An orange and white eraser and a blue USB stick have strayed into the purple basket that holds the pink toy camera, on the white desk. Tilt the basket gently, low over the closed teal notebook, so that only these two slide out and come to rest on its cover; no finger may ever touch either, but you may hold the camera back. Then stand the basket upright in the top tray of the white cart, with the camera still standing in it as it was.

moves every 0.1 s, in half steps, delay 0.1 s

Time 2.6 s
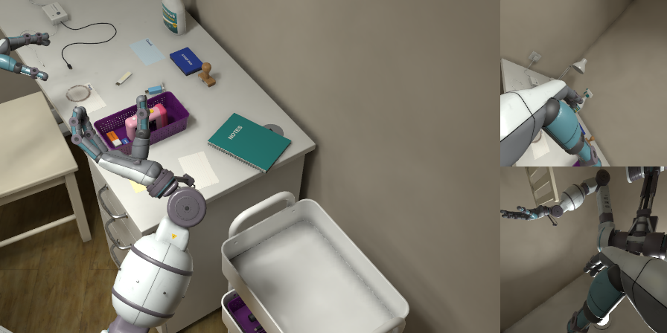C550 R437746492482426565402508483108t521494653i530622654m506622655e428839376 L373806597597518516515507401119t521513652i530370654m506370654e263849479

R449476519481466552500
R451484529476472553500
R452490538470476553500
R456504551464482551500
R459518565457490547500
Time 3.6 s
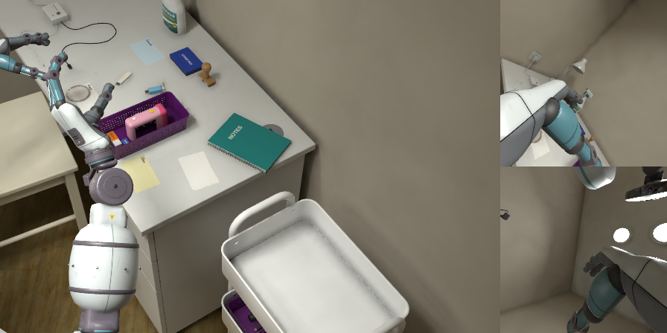C550 R420756526514482597430428497108t521494653i530622654m506622655e434834373 L373806597597518516515507401119t521513652i530370654m506370654e263849479

R502552568459516496500
R503546558466514494500
R505544555467514493500
R506546558465514491500e601374539
R507546562464514490500e584382556
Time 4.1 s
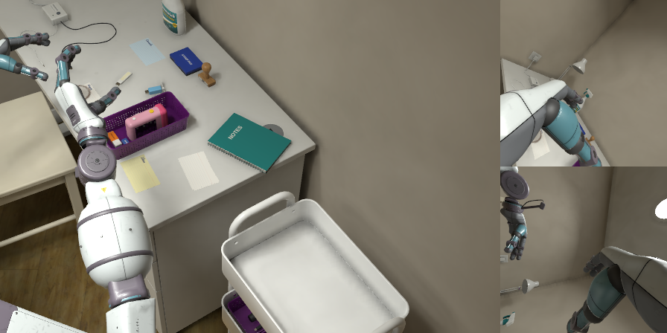C550 R421768541526510596430434526108t521494653i530622654m506622655e457812376 L373806597597518516515507401119t521513652i530370654m506370654e263849479

R507554569461516490500e565396575
R507562580455520488500e550406598
R504570590448520487500e537404622
R504574596446522486500e527392640
R504574599446522486500e513388651
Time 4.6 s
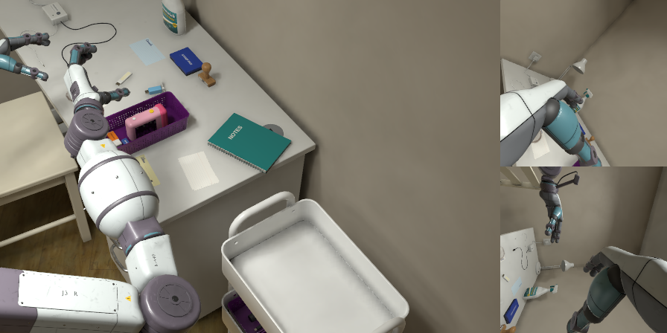C550 R423788563546544577432461562108t521494653i530622654m506622655e473783406 L373806597597518516515507401119t521513652i530370654m506370654e263849479

R506572597448522487500e492394657
R504568593449520488500
R505560583454518489500
R503546564465514491500
R501522533483508496500
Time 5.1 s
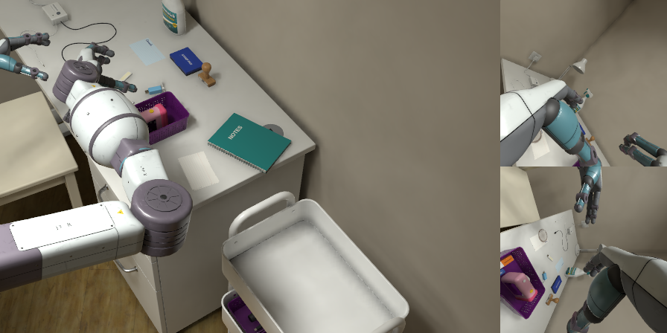C550 R425805583561563548442495581108t521494653i530622654m506622655e468764436 L373806597597518516515507401119t521513652i530370654m506370654e263849479

hold
R504498498
R503498500500500500500
hold
hold
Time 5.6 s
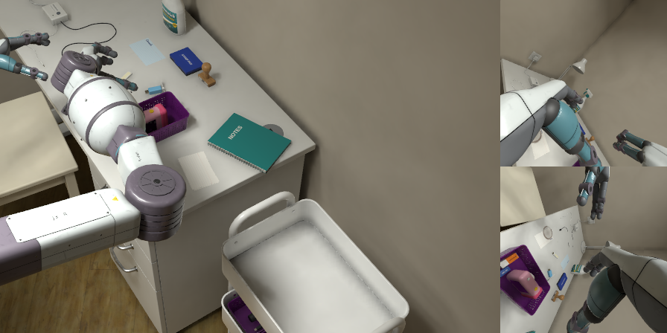C550 R425807585563564543444500583108t521494653i530622654m506622655e465761444 L373806597597518516515507401119t521513652i530370654m506370654e263849479

hold
L503500500
hold
hold
hold
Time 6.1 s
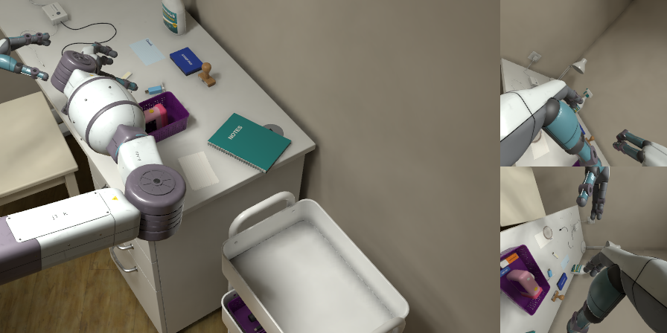C550 R425807585563564543444500583108t521494653i530622654m506622655e465761443 L373806597597518516515507401119t521513652i530370654m506370654e263849479

R498506499 L497504500
R498520499499500502500e497550497 L498518499e502512494
R498536499e494596498 L498534499499500502500e509530492
R500554500499500502500e494624498 L500548500e511546491
R502552501e491622498 L502550501e509548492
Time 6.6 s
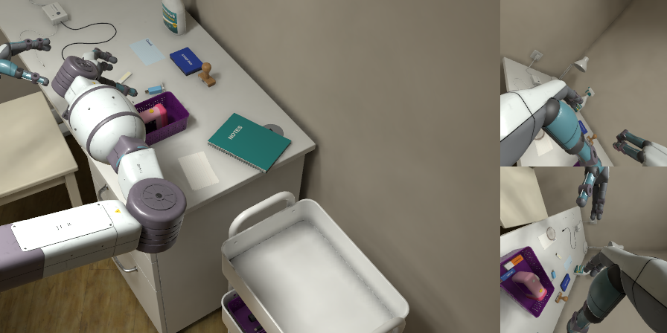C550 R425813585562566543443500582108t521494653i530622654m506622655e465772443 L373812597597519516515507401119t521513652i530370654m506370654e264852478

R500554500e490614499 L500552500500500500500e508546491
R500542500e490596502 L498544499e507544495
R500536500e492584503 L498538499e504544498
R500538500e492582503 L500538500e506544500
R500540500e492580503 L502540501e506544500
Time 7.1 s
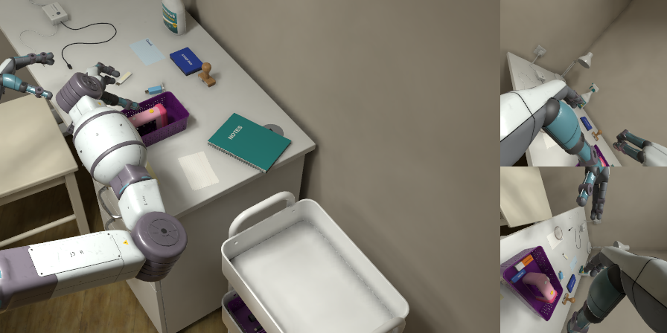C550 R425825585562565543443500582108t521494653i530622654m506622655e462799443 L373824597597519516515506401119t521513652i530370654m506370654e265864476

R500540500e489578504 L502540501e504544498
R500538500e487576502 L500538500e504542498
R500536500e486574504 L500538500501500498500e505540497
R502534501e486574504 L503536500e505540497
R502532501500500497500e483574504 L503534500e508542499
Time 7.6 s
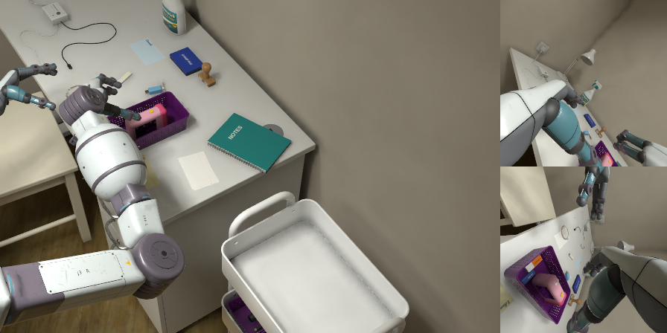C550 R425836585562565543443500582108t521494653i530622654m506622655e460820443 L373835597597519516515507401119t521513652i530370654m506370654e267875476

R500524500e483570507 L502524501e510542504
R500510500501500498500e482550506 Le509526502
R502500501e487524502 L500500500501500498500
hold
hold
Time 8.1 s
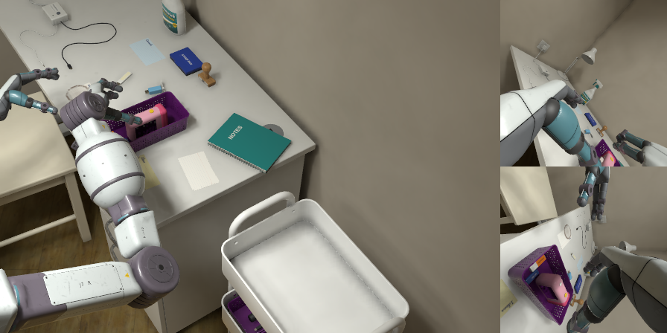C550 R425839585563564544443500582108t521494653i530622654m506622655e455834445 L373839597597518516515507401119t521513652i530370654m506370654e268883476

hold
R508528507
R515552513
R521566518
R521564521
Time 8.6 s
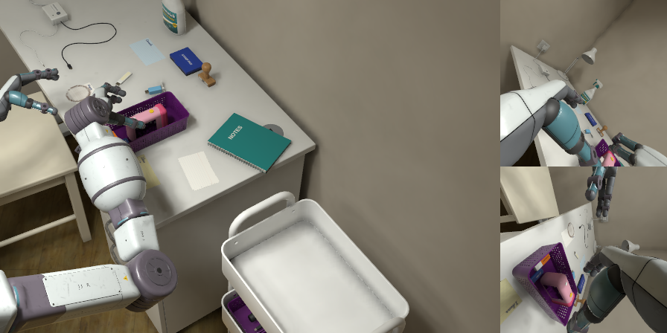C550 R428848588563564543443500582108t521494653i530622654m506622655e454837443 L373839597597518516515507401119t521513652i530370654m506370654e268883476

R520560517
R518554513
R519546511
R516542512
R515538510 L500500500
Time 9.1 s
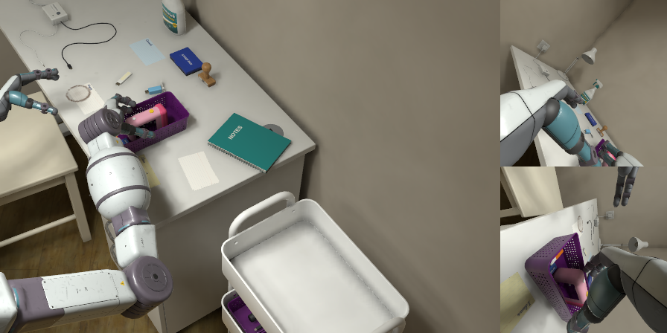C550 R433861592563564543443500582108t521494653i530622654m506622655e451842442 L373839597597518516515507401119t521513652i530370654m506370654e268883476

R513534509
R512528508
R509524505e500500500
R505516504
hold
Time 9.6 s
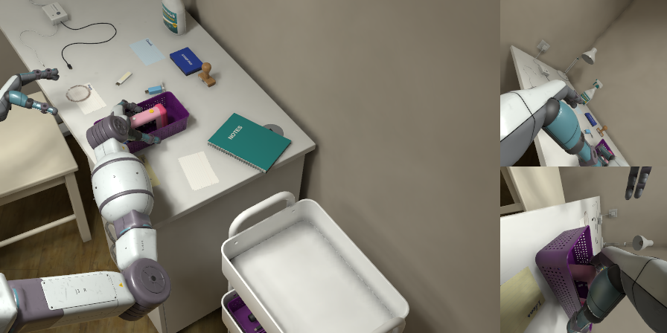C550 R435868594563564543443500582108t521494653i530622654m506622655e450843442 L373839597597518516515507401119t521513652i530370654m506370654e268883476

hold
hold
R501500498t500504500i500496500m500497500
Rt500507500i500492500m500494500
R503500497t500510500i500490500m500490500
Rt500510500i500501500m500489500
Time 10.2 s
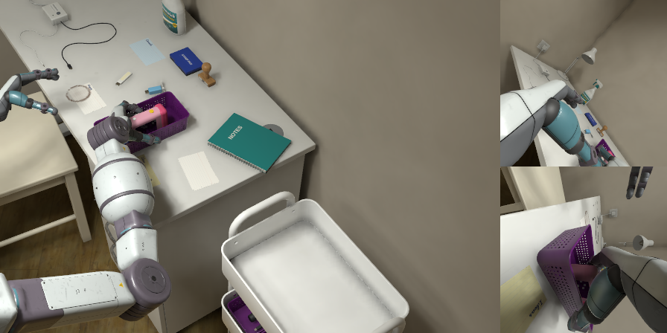C550 R436868593563564543443500582098t522499653i530617654m506618655e451843442 L373839597597518516515507401119t521513652i530370654m506370654e268883476

R503500497t500511500m500489500
R503500497t500511500m500501500
R504500495t500511500
Rt500510500
R501500496t500509500
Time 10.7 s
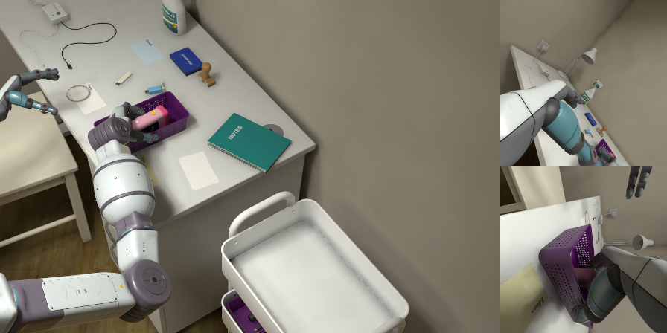C550 R436868593563564543443500582081t522515653i530619655m506613655e451843441 L373839597597518516515507401119t521513652i530370654m506370654e268883476

R500500497t500498500i500498501m500499500
R503500497t500503500i500493501m500495500
Rt501511498i500487501m500492499
R503500497t501519497i500485501m500491499
R501500496
